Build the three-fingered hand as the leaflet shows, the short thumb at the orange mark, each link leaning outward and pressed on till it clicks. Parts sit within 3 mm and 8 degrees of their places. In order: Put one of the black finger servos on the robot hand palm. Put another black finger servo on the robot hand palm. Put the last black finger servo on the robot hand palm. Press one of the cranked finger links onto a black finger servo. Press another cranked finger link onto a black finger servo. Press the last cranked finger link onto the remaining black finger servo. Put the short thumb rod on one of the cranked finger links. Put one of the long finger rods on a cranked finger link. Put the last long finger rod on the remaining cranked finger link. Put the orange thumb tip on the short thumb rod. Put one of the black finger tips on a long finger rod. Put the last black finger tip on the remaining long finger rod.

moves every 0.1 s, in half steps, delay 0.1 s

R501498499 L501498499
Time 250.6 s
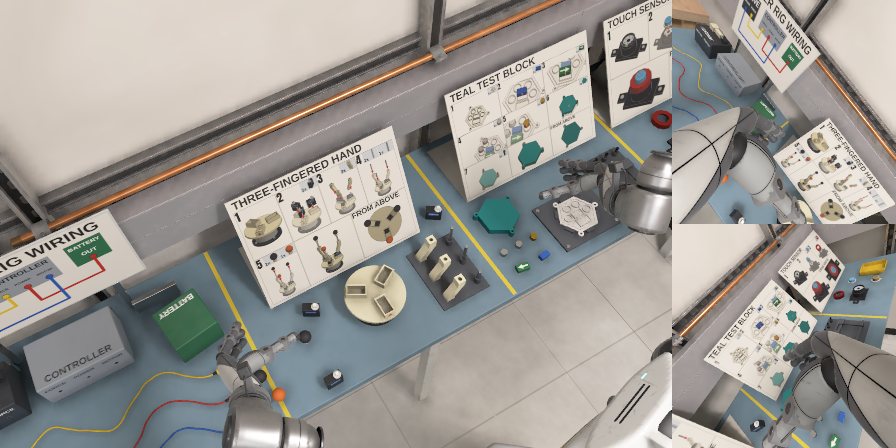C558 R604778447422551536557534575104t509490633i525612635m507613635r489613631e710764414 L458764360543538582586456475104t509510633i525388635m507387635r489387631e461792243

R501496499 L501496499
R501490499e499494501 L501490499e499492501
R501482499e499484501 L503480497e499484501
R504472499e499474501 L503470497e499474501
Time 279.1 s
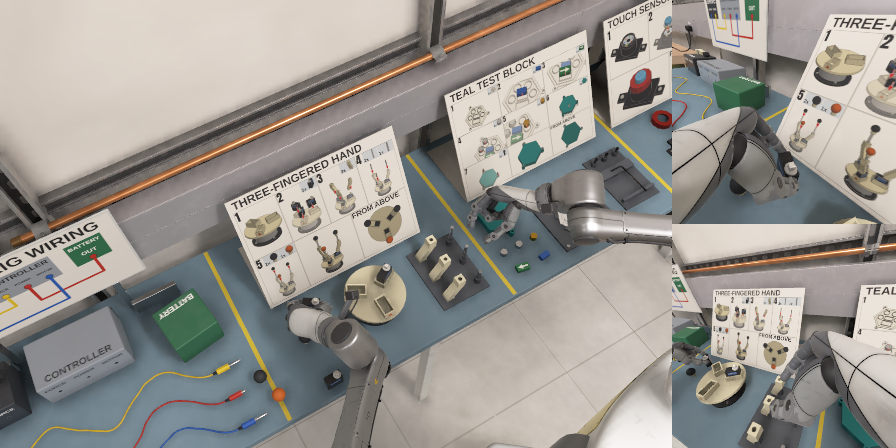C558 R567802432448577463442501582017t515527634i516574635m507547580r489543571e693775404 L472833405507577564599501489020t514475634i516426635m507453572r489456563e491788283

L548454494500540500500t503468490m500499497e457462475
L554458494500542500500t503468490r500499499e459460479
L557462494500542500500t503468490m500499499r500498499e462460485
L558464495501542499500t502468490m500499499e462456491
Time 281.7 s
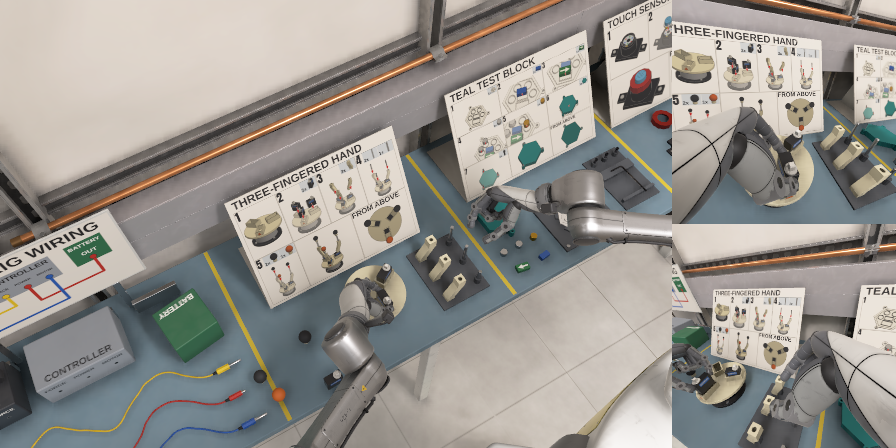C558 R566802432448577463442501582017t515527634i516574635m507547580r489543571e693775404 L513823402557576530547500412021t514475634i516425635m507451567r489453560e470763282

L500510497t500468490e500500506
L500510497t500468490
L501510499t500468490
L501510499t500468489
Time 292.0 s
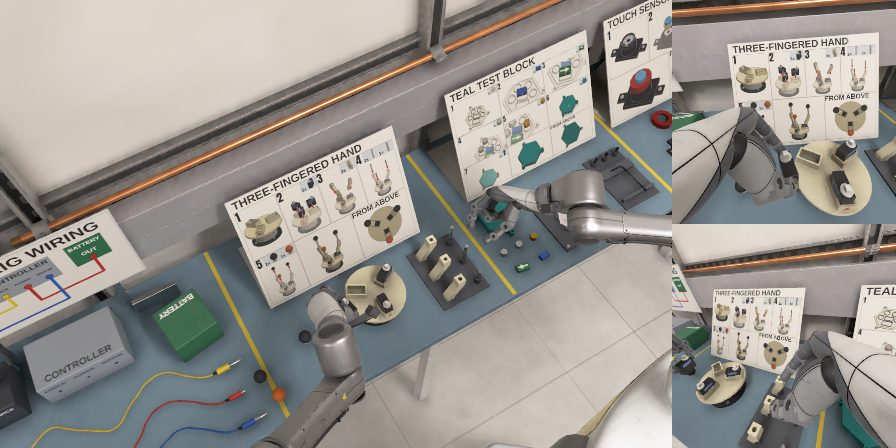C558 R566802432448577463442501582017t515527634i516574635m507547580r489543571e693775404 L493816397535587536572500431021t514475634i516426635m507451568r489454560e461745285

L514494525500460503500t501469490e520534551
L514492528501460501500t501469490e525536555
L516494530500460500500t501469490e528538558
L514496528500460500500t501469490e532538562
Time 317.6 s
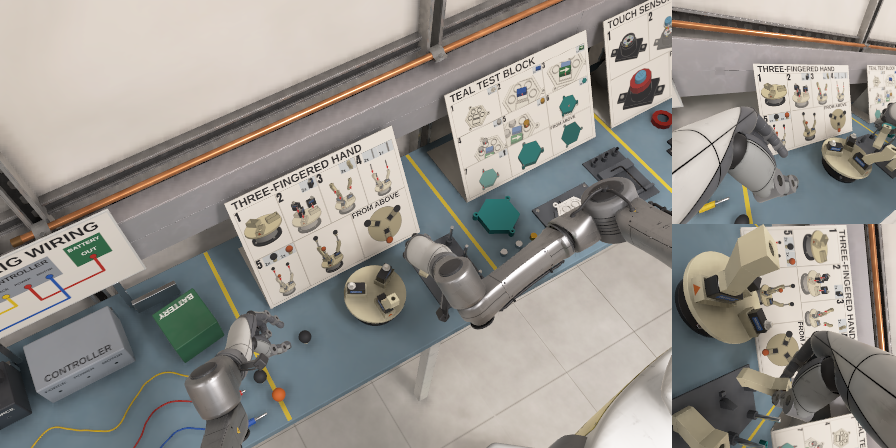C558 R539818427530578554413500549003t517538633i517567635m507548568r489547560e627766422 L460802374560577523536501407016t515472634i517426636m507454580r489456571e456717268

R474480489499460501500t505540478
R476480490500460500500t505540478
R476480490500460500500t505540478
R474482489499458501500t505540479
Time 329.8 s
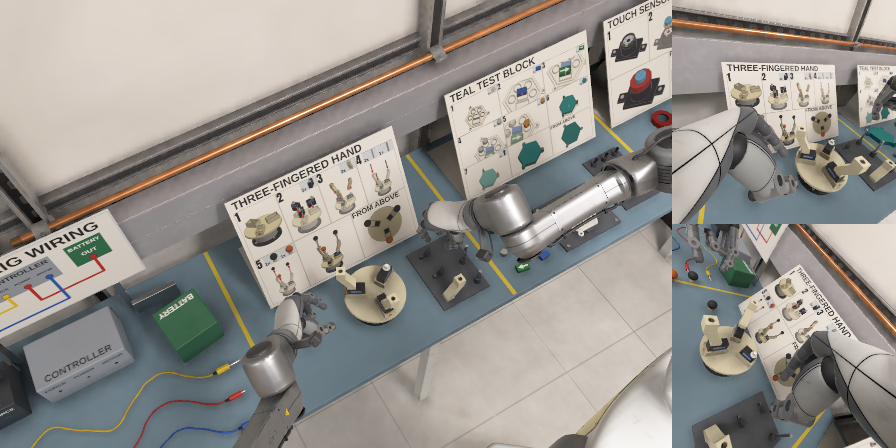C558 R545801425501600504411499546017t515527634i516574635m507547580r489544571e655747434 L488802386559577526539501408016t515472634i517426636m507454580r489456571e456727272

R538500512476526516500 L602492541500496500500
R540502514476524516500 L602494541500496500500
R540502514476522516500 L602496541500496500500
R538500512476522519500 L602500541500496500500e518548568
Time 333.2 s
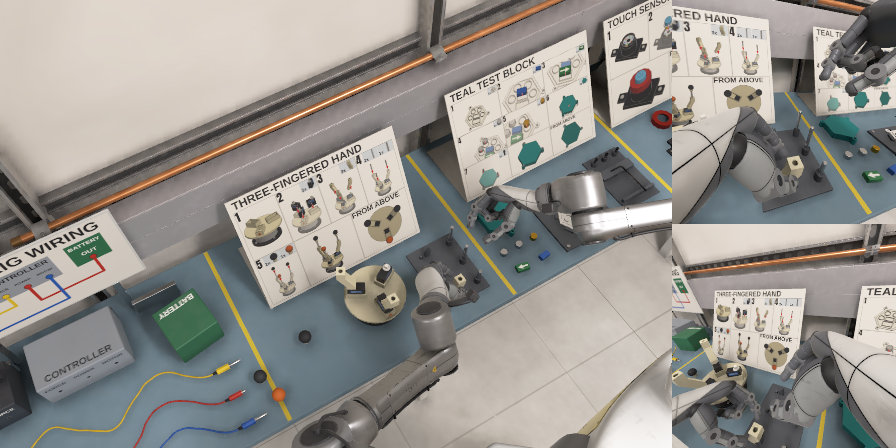C558 R566802432447576462442500581017t515527634i516574635m507547580r489544571e695757416 L555831416556577530548500412016t515472634i517426636m507454580r489456571e486775308

L510508501
hold
L500500497
hold
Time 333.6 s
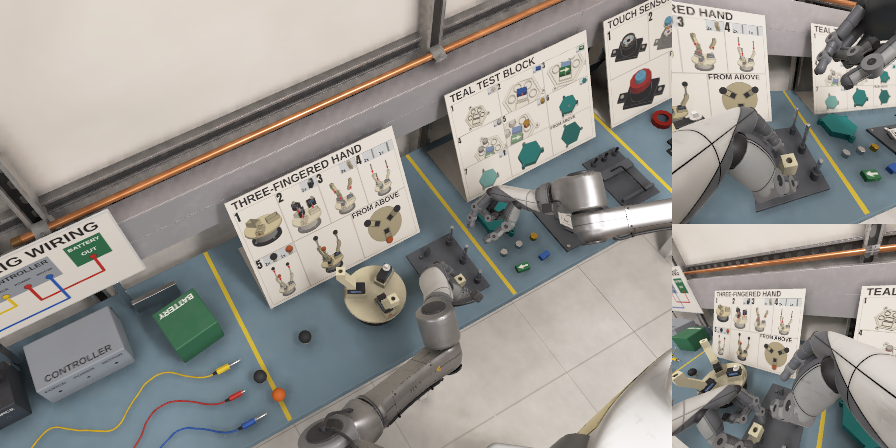C558 R566802432447576462442500581017t515527634i516574635m507547580r489544571e696757416 L556833416556577531548500412016t515472634i517426636m507454580r489456571e488777309

hold
Lt500498500i499502500
Lt501495500i500505500
Li500506500
Lt501496500i501506500
Lt501496500i501506500
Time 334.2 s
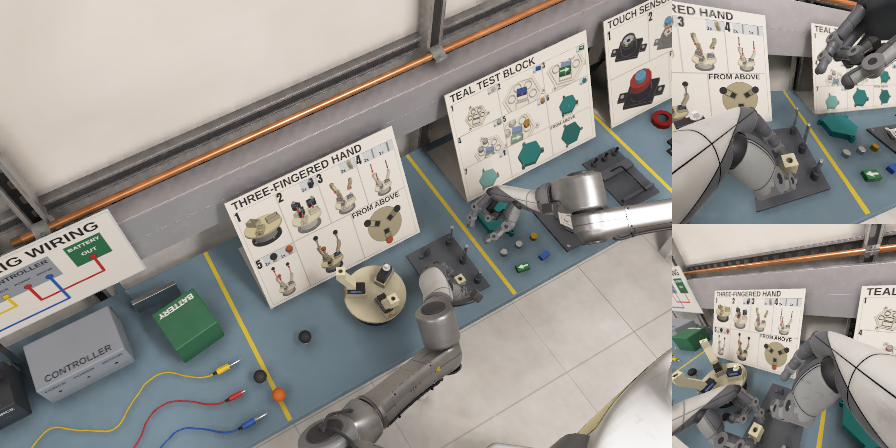C558 R566802432447576462442500581017t515527634i516574635m507547580r489544571e696757416 L556833416556577531548500412010t515468634i516430636m507453580r489456571e488777309

Lt501496500i501506500
Lt501493498i501509497
Lt502476491i504525489m500500497r500500497
Lt505460480i508538478
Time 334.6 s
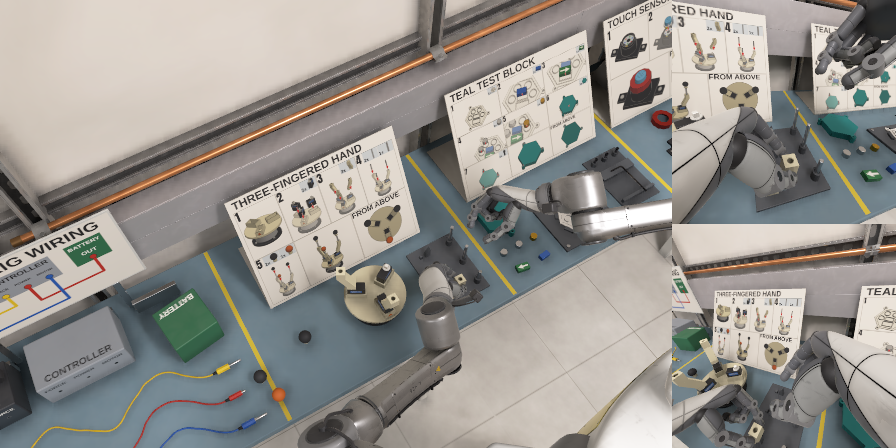C558 R566802432447576462442500581017t515527634i516574635m507547580r489544571e696757416 L556833416556577531548500412007t516467635i517434636m507453580r489456571e488777309

Lt506455476i509541475m500500496r500500497
Lt506456476i509541475m500500497r500500497
L500492497t506456477m500500497r500500497
L500484497t505458477i509543474m500500497r500500497
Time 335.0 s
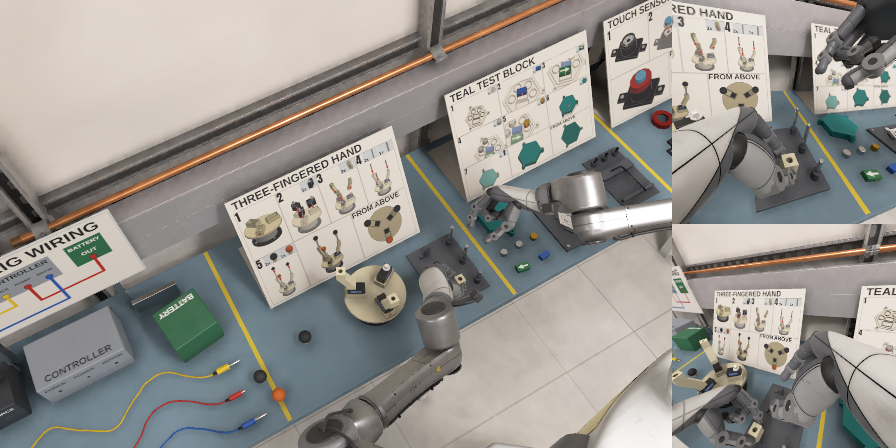C558 R566802432447576462442500581017t515527634i516574635m507547580r489544571e696757416 L556833416556577531548500412004t516464633i517435635m507453576r489456568e488777309

L499468499500498500500t505459478m500500497r500499497
L496452499500496500500t505459478m500500497r500499497
L479438502500488500500t505459478m500500497r500499497e479470507
L460430506500478500500t505459478m500500497r500499497e476468505
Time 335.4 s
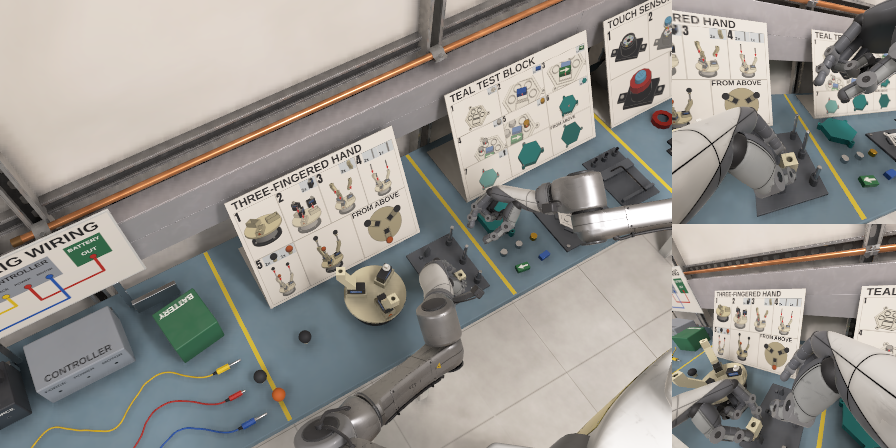C558 R566802432447576462442500581017t515527634i516574635m507547580r489544571e696757416 L556826417555577532550500413003t516463633i517434635m507453572r489455563e485773310

L441428512501472499500t505459478m500500497e476470502
L431432514501470499500t505459478m500499498r500499499e476472499
L422436516500470500500t505459478m500499498r499499499
L421440518500470500500t505459478
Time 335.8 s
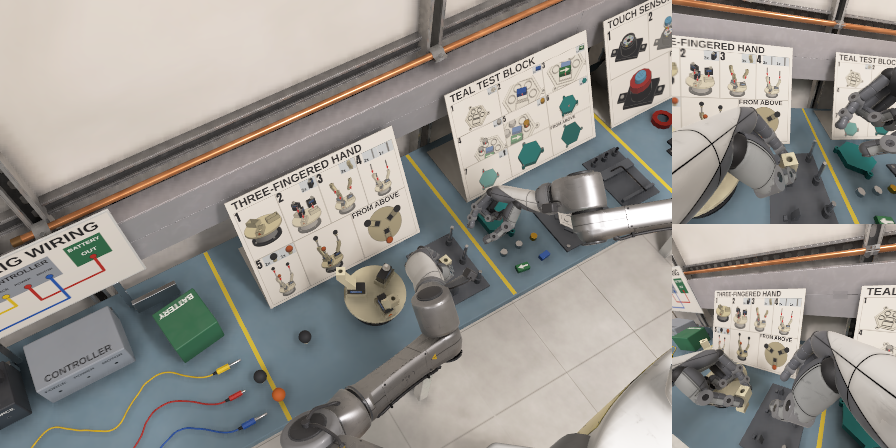C558 R566802431447576462442500581017t515527634i516574635m507547580r489544571e696757416 L545813419549577541564500423004t516463633i517434635m507453569r489454561e481769310

L420448516500470500500t505459478
L420456516500472500500t505459478e483476503
L428468516501476499500t505459478e487480504
L437482513501478499500t505459478e493488504
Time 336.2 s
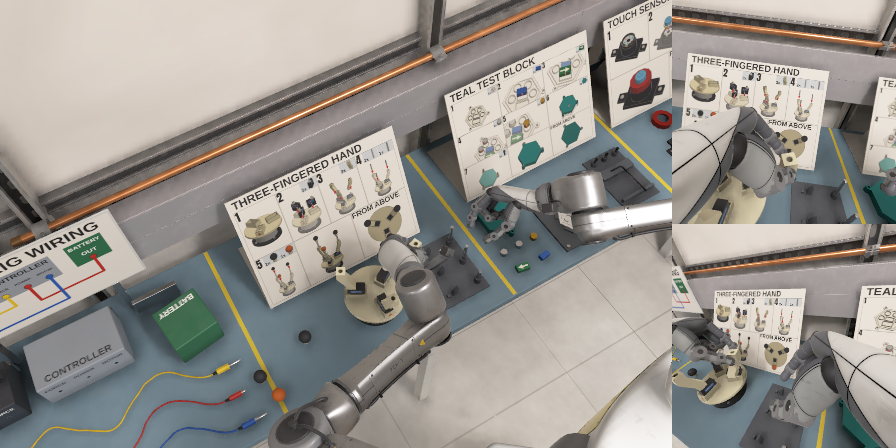C558 R566802432447576462442500581017t515527634i516574635m507547580r489544571e696757416 L528803424540577550578499438004t516463633i517434635m508452568r488454560e477764310

L455502509501482501500t505459478
L473518505501488501500t505459478
L489522500t505459478
L497518497500498500500t505459478
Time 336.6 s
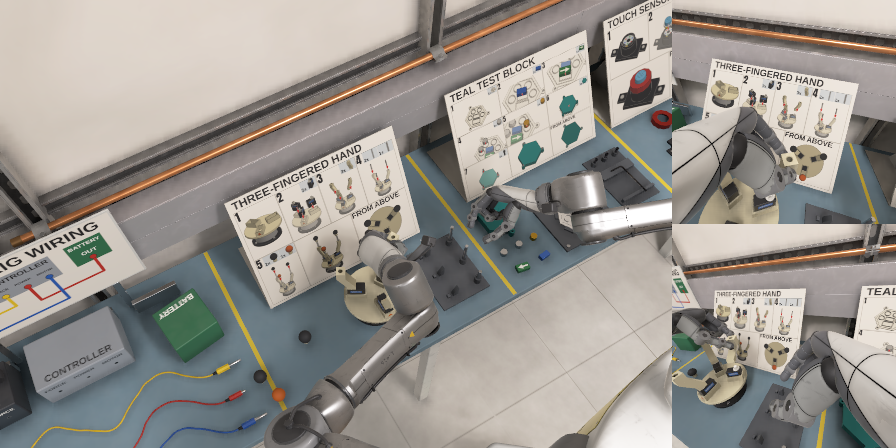C558 R566802432447576462442500581017t515527634i516574635m507547580r489544571e696757416 L518803427534576555585500448004t516463633i517434635m508452568r488454560e477763310

Lt505459478
Lt505459478
Lt505459478
Lt505459478
L500498497501498501500t505459478
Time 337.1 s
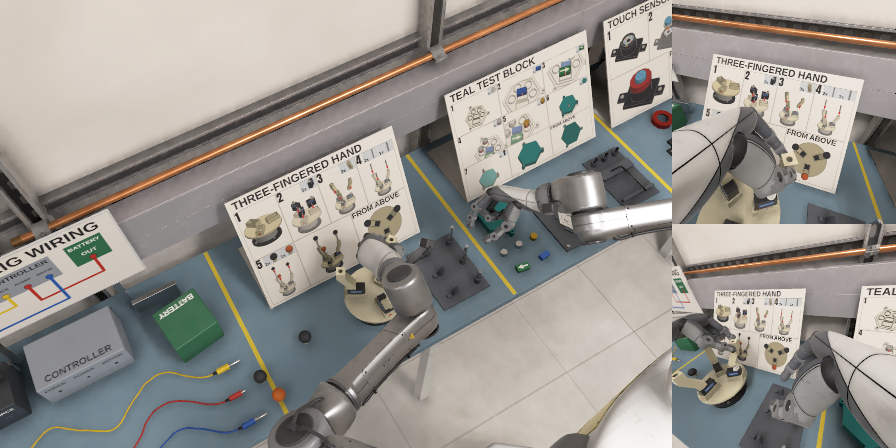C558 R566802432447576462442500581017t515527634i516574635m507547580r489544571e696757416 L518805427534576555586499448004t516463633i517434635m508452568r488454560e478765309

L501500496501496504500t505459478
L503502497501492504500t505459478
L503506497t505459478
L503508497t505459478m499499500
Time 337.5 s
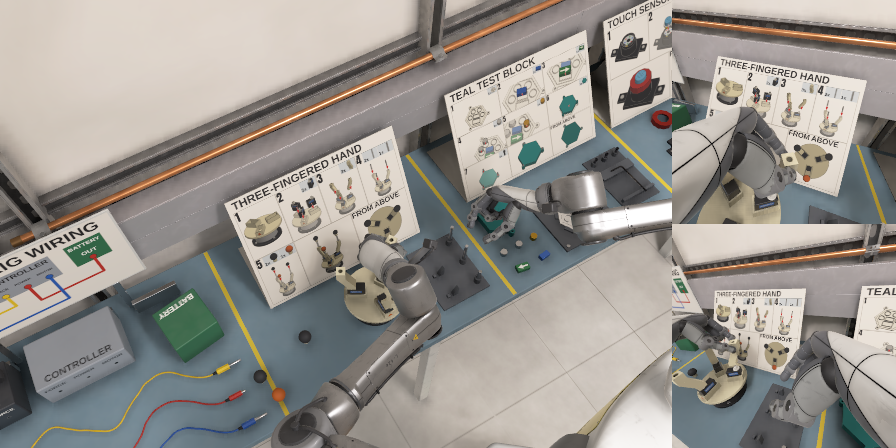C558 R566802432447576462442500581017t515527634i516574635m507547580r489544571e696757416 L518806427530577557588502452004t516463633i517434635m508452568r488454560e479766310

L500510497t505459478
L500510497t505459478
L499510496t505459478
L499508496t505459478i509544473
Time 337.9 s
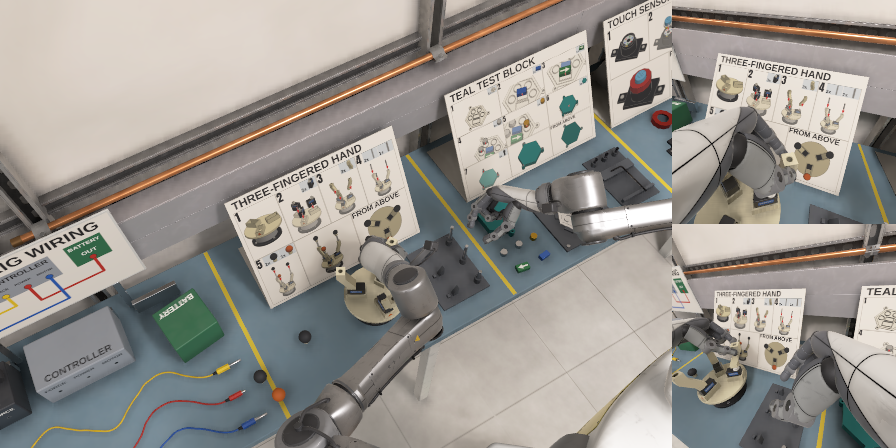C558 R566802432447576462442500581017t515527634i516574635m507547580r489544571e696757416 L518808427530577557588502452004t516463633i517434635m507451568r488454560e480768310

L500506497t505459478
L500506497t505459478e501498504
L500506497t505459478
L500506497t505459478
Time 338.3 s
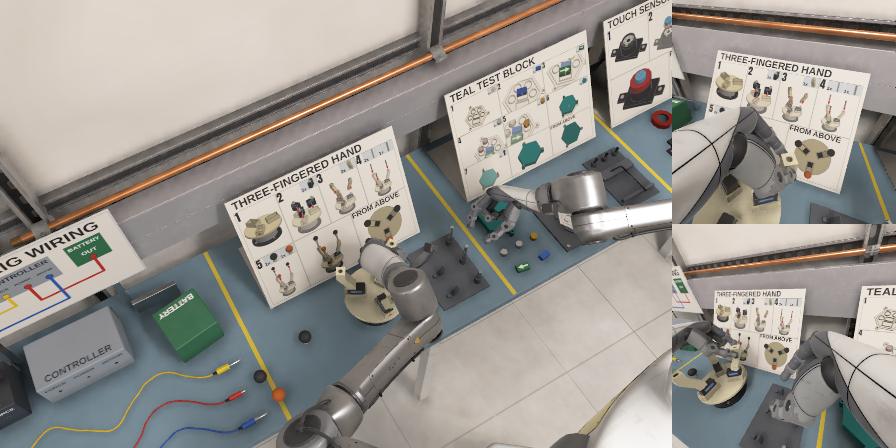C558 R566802432447576462442500581017t515527634i516574635m507547580r489544571e696757416 L518810427530577557588502452004t516463633i517434635m507451568r488454560e481769309

L500506497t505459478
Lt504460478
Lt504460478
L499498499t504460479
Lt504460479
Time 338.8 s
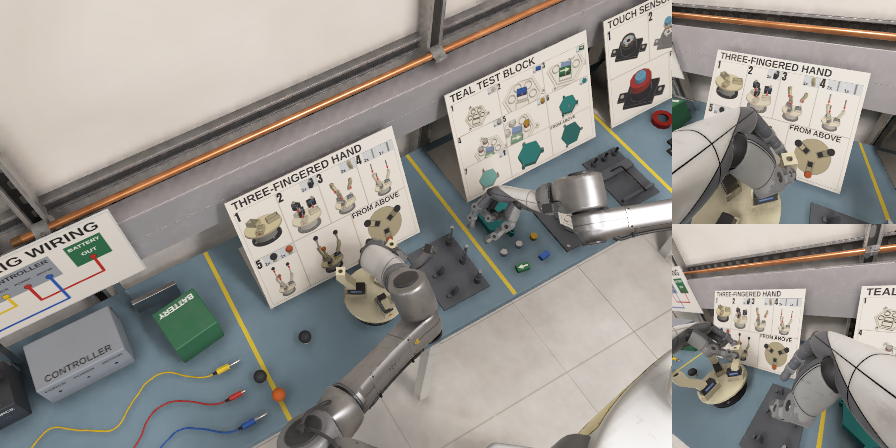C558 R566802431447576462442500581017t515527634i516574635m507547580r489544571e696757416 L518810427530576557588502452004t516463633i517434635m507451568r488454560e481769309

Lt504460479
Lt504460479
Lt504460479
Lt504460479
L499500496t504460479
